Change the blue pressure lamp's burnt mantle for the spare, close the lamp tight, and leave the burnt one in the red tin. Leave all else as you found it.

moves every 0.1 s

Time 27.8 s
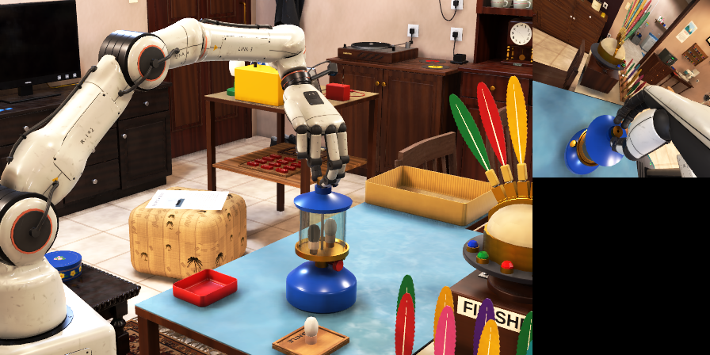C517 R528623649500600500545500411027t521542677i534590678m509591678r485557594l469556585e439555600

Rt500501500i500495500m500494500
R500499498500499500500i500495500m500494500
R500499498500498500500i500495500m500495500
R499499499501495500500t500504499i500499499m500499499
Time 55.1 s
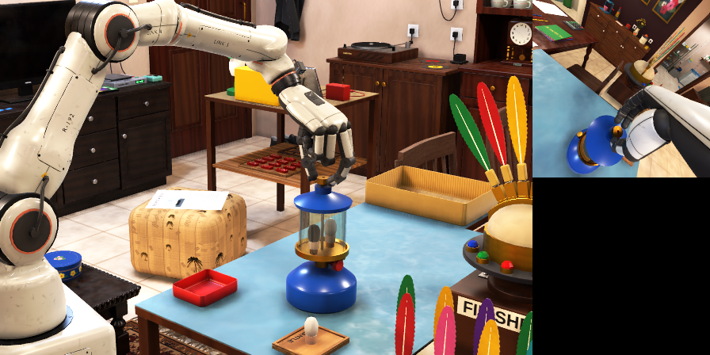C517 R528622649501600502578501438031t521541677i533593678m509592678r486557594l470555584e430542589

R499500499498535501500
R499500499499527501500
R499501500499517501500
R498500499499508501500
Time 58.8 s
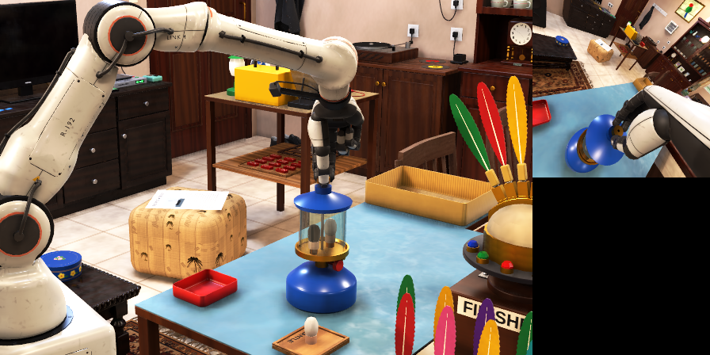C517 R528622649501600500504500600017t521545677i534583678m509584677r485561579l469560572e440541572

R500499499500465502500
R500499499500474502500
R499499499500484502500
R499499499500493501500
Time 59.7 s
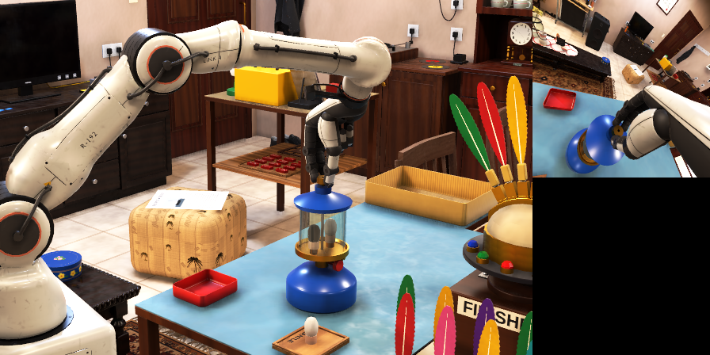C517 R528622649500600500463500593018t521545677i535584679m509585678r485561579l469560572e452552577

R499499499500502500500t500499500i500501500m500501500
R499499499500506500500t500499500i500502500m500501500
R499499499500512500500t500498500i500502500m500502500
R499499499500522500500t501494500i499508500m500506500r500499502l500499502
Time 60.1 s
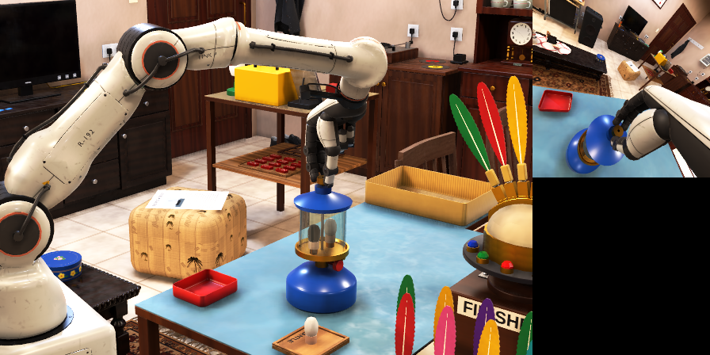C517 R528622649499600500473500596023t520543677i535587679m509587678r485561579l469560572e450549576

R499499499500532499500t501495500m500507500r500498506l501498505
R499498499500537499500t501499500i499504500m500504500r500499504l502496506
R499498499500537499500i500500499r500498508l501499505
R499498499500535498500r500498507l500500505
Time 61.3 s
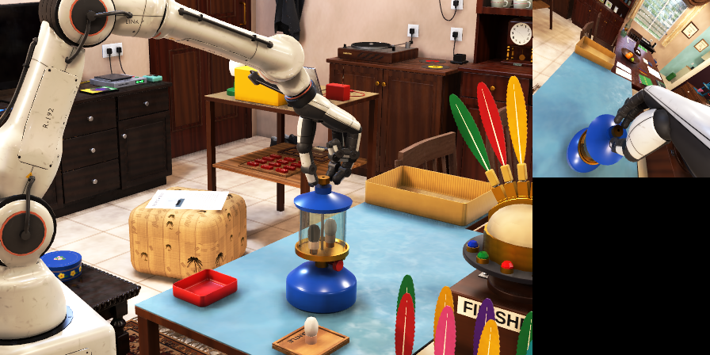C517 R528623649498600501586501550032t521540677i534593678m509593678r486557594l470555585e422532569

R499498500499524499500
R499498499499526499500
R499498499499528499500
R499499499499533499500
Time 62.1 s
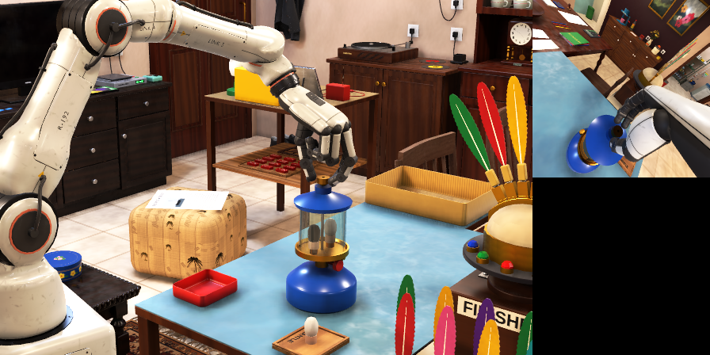C517 R528622649500600502591501459032t521540677i534593678m509593678r486557594l470555585e427539585

R499500500499539500500
R498500499499535501500
R498500499499527501500
R499501499499517501500
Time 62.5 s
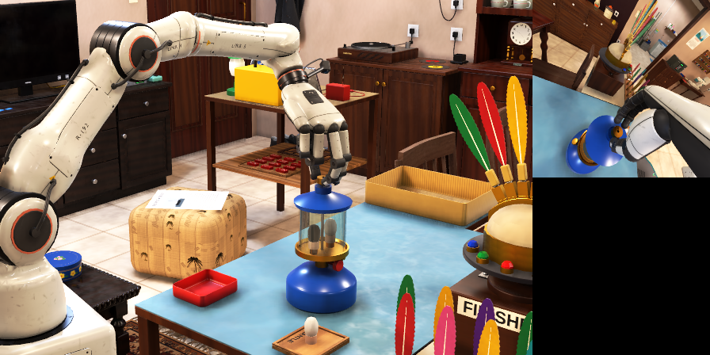C517 R528622649501600501551501414032t521540677i534593678m509593678r486557594l470555585e437552597

R499501499499508501500
hold
hold
hold
Rt500505500i500497500m500496500
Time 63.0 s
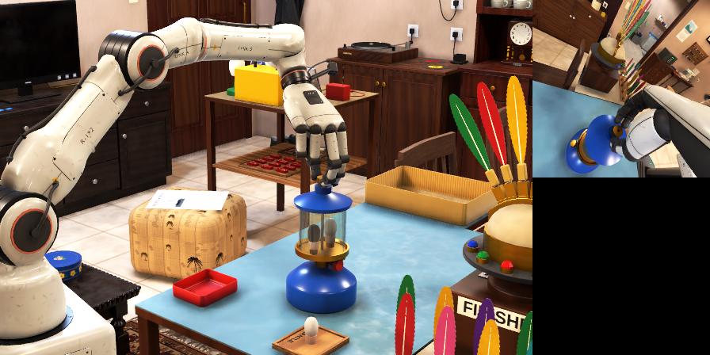C517 R528622649500600500545500411032t521540677i534593678m509593678r486557594l470555585e439555600

Rt500506500i500496500m500495500
R500499498500499500500t500506500i500496500m500495500
Rt500500499i500496500m500495500
R500499498500499500500t500500499i500496500m500495500
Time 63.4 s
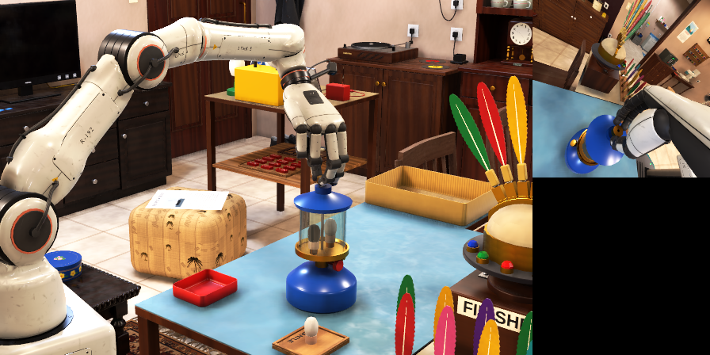C517 R528622649500600500546500411022t522543677i534588678m509587678r486557594l470555585e439555599

R500499498500498500500i500496500m500495500
R499499499500494500500i500496500m500501500
R499499499500489500500t500501500i499500500m500499500
R499498499501479500500t500509498i499497499m500495498r500500499l500500499
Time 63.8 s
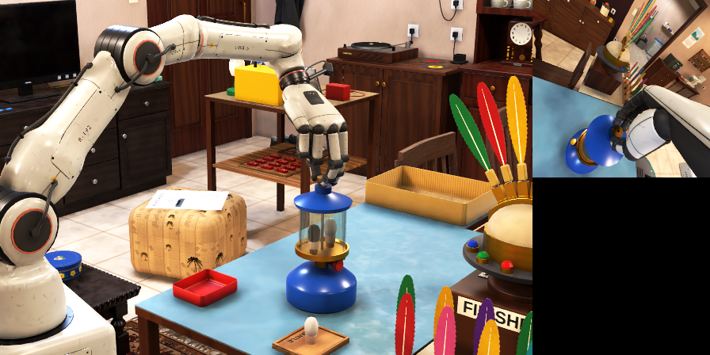C517 R528622649500600500554500416022t522542677i534585678m509585678r486557594l470555585e437552597

R499498499501469500500t501517496i498493498m499491497r500500496l501500496
R499498499501463500500t502523493i498489496m499489495
R500498499501460499500i498488496r500500496l501501496
R500498499501458499500i498487496m500490496r500500496l501501496
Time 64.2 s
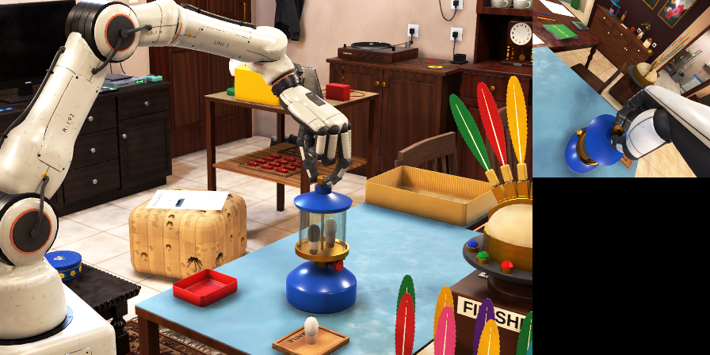C517 R528623649499600499586501449017t522545676i533585678m508582678r486557590l470556581e427539585

R500498499501457500500t501521493r500501496
R500498499502457500500r500501496l500501497
R499498499502463499500r500501496l500501497
R499498499502469499500
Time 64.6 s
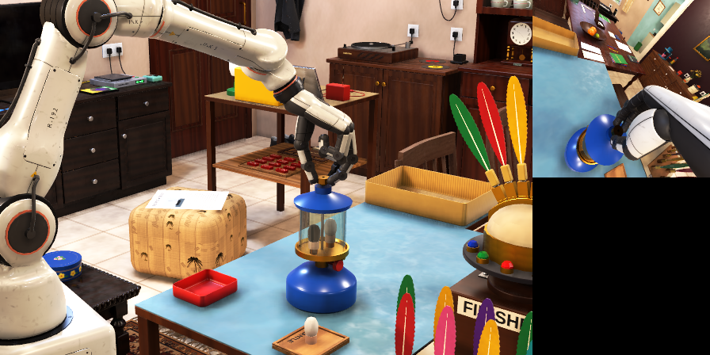C517 R528623649499600499599501516017t522545676i533585678m509582678r486558584l470558576e421532573

R499498499502472500500t500521494r500501496l500501497
R499498499502475501500
R499498499501477500500
R499498499501477500500r499502499l500501499
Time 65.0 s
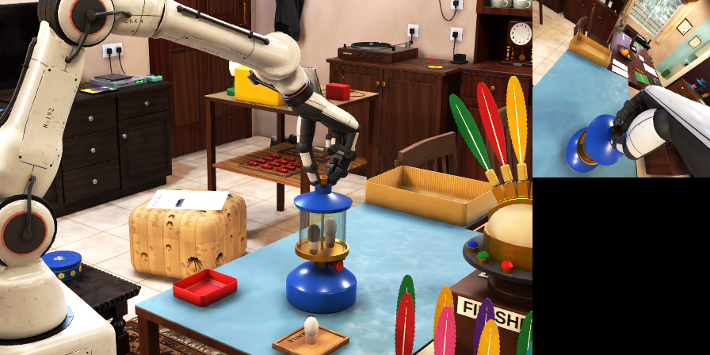C517 R528622649500600499585501553017t522545676i533585678m509582678r486558580l469559573e422532570

R499498499501477501500
R499498499501477501500
R499498499502476501500r500502499
R499499499501474501500
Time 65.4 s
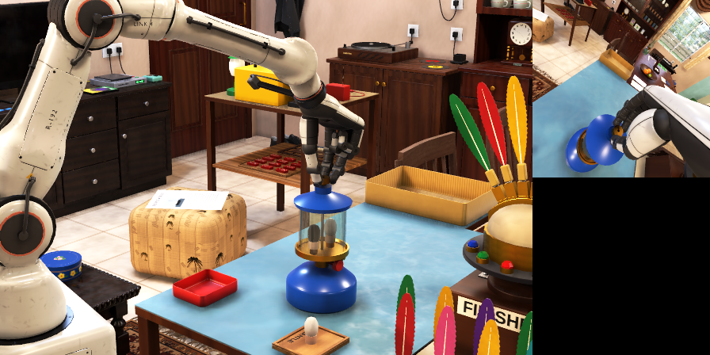C517 R528622649500600499561501579017t522545676i533585678m509582678r486560580l469560572e426533569

R499498499501472501500
R499498499501469501500
R499499499501465501500
R499499499501463502500
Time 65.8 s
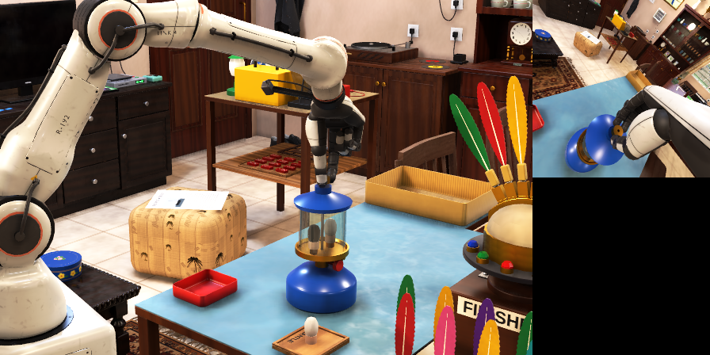C517 R529622649501600499518501598017t522545676i533585678m509582678r486561579l469560572e436538571

R499499499500462502500
R499499499500465502500
R499499499500474502500
R499499499500484501500
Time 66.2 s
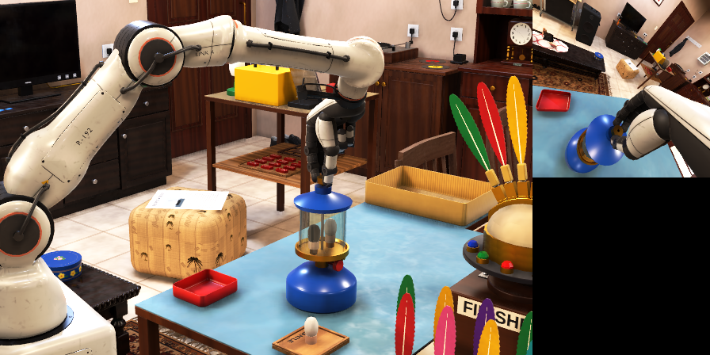C517 R529622649501600500469500595017t522545676i533585678m509582678r486561579l469560572e450550576

R499499499500493501500
hold
hold
Rt500515496i499491497m500493497
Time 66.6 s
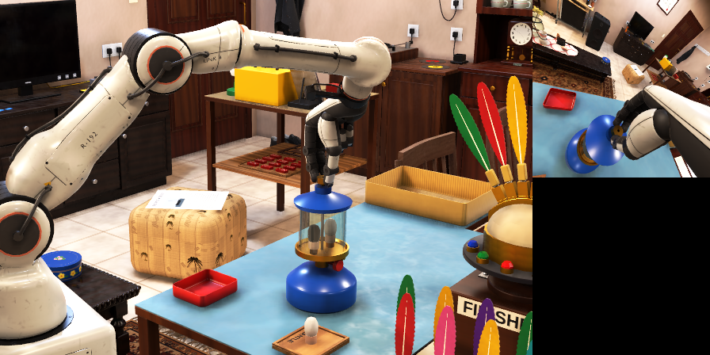C517 R529622649500600500463500593017t522545676i533585678m509582678r486561579l469560572e452552577

R498499498500501500500t500504499i500497499m500498499
R498499498500506500500t500499500i500501500m500501500
R499499498500512500500t500499500i499502500m500501500
R499499499500523500500t500498500i499502500m500501500
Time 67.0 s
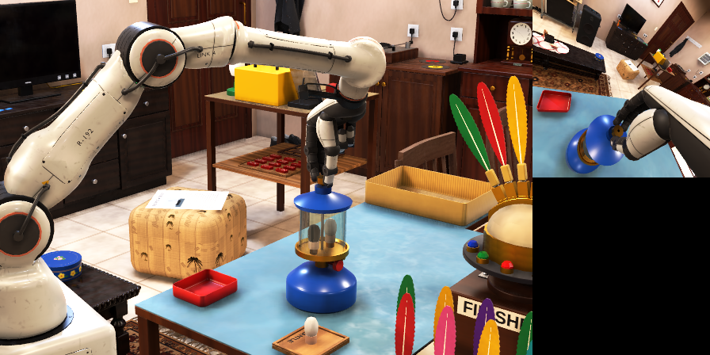C517 R529622649500600500476500597022t521543677i533587678m509585679r486561579l469560572e450549576

R499499499500533500500t501498500i500502500m500502500
R498498499500537499500t501495500i500506500m500507499r500499502l500499502
R499498499500537499500t500496500i500505500m500509499r500498506l501498505
R499498499500535498500t500499500i500503500m500506500r500495507l502496506
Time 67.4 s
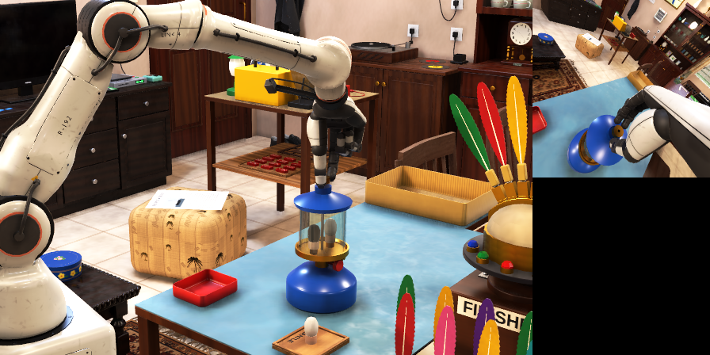C517 R528622649498600499531501595033t522539677i533593678m509593678r486559584l469558576e436538571

R499498499500531498500m500501500r500498508l501498507
R498498499500528498500t500502500r500500505
R499498499500526498500r500501505l500500505
R499498500500524498500r500500503l500500503
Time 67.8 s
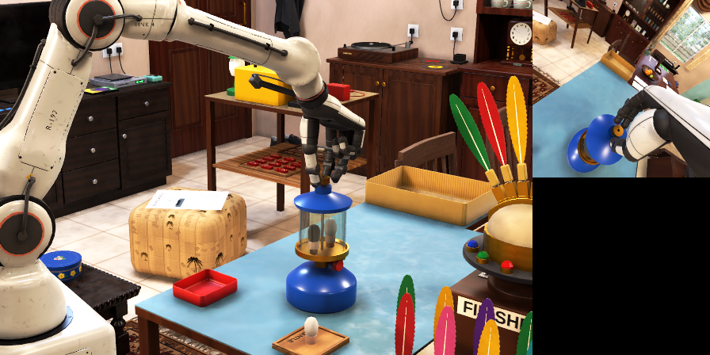C517 R528622649499600500567501574031t522540677i533593678m509593678r486558592l469556583e426533569

R499499500500523499500r500500503l501500502
R499499499499523499500r500499502l501500501
R499499499499523499500
R498498500500523499500
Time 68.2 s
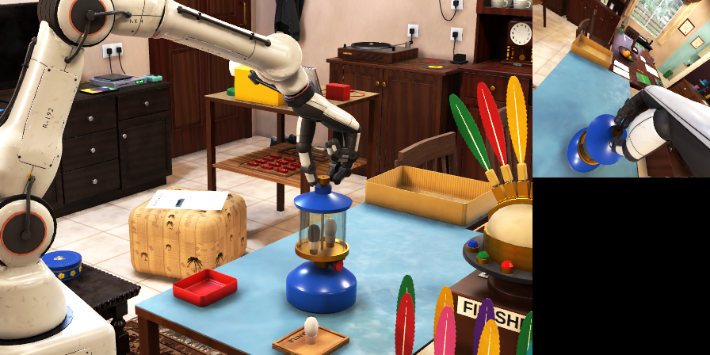C517 R528622649499600501588501547031t522540677i533593678m509593678r486557594l470556584e422531569

R498498500499524499500
R499498500499526499500
R500498500499528499500
R499499499499533499500
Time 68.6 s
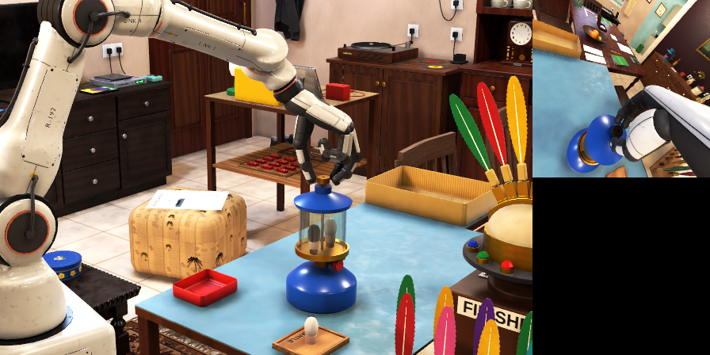C517 R528622649499600501600501506031t522540677i533593678m509593678r486557594l470556584e421532573

R499499499499540499500
R499499500499543499500
R499499501498543500500
R499500500498542500500
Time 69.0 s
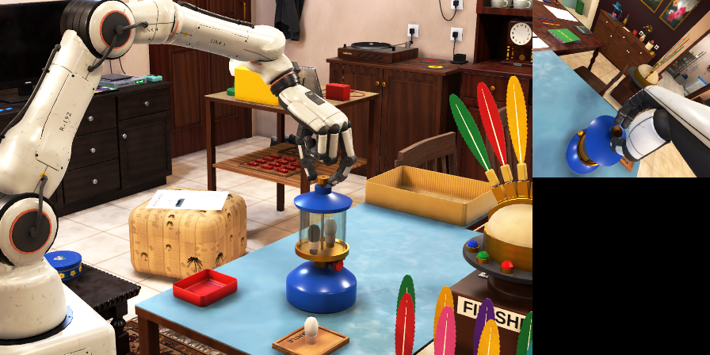C517 R528622649500600501583500445031t522540677i533593678m509593678r486557594l470556584e427539585

R498501500499539500500
R499501499499535501500
R499500499499527501500
R499501500499517501500
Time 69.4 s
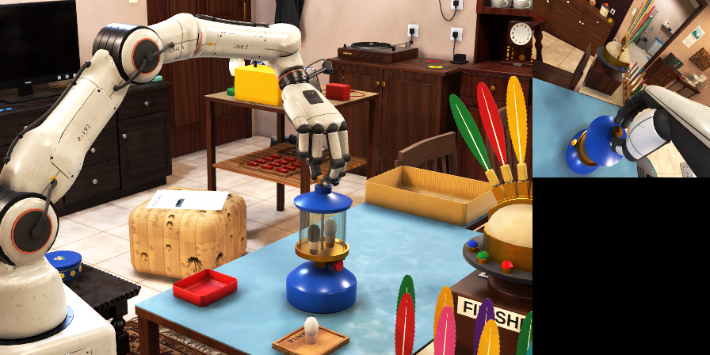C517 R528622649501600501549500413031t522540677i533593678m509593678r486557594l470556584e437552597

R499500499500508501500
R499500499
hold
hold
Rt500502500i500497500m500498500
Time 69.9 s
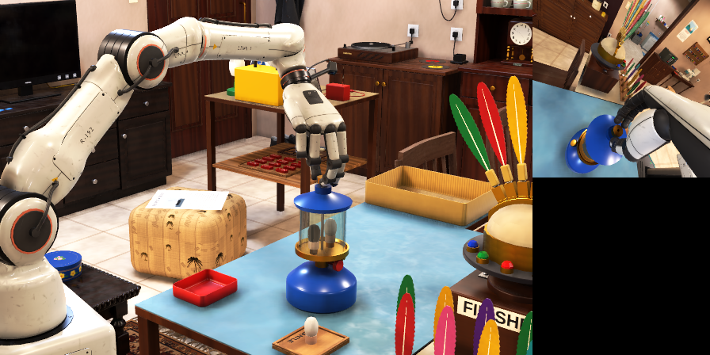C517 R528622649500600501545500411031t522540677i533593678m509593678r486557594l470556584e439555599

R500499498t500505500i500494500m500495500
R500499498500499500500i500493500m500495500
Rt500505500i500493500m500495500
R499499499500499500500t499500500i500498499m500495500
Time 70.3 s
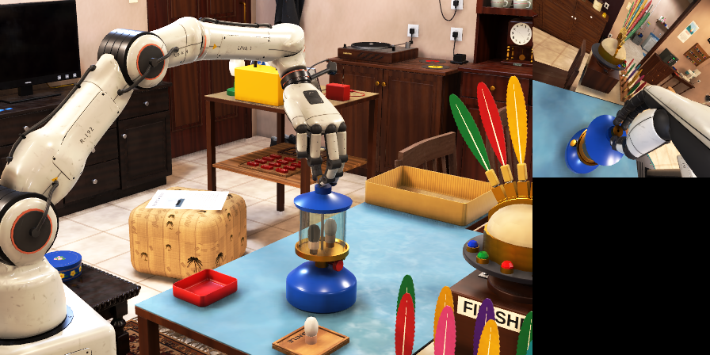C517 R528622649500600500546500411022t522544677i533587679m509587678r486557594l470556584e439554599

R499499499500498500500m500495500
R499499499500495500500m500495500
R500499499500490500500t500503499m500500499
R500499499500480500500t501512497i499494499m500497498r500500498l500500498
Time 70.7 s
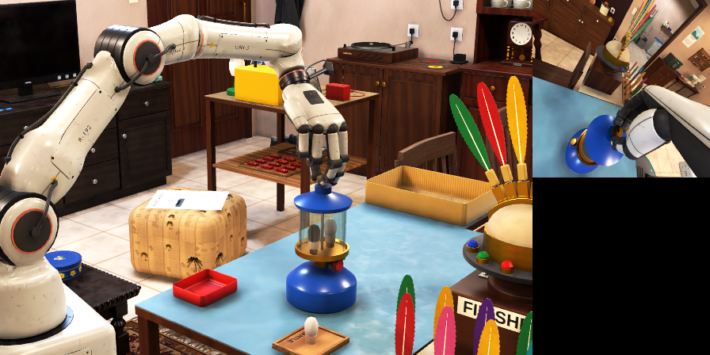C517 R528622649500600500554500416020t521544677i534587678m509583678r486557594l470556584e437552597

R500498499500470500500t502519495i499491498m499494497r500500496l500500496
R499498498501463499500t502524493i498488496m499490496r500500496l501501496
R500498498501460499500r500500496l501501496
R500498498501459500500i498488496m500490496r500500496l501501497
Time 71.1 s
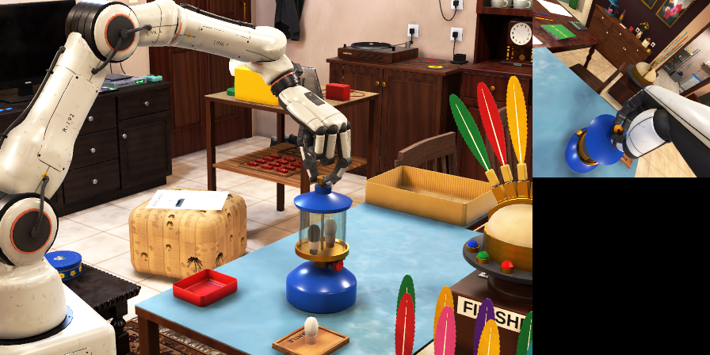C517 R528622649499600499589500455016t522547677i534585678m508583677r486557589l470557580e427539586

R500498498501457500500r500500496l500501497
R500498498502458499500r500501496l500501497
R500498498502463499500r500501496l500501497
R500498499502468500500
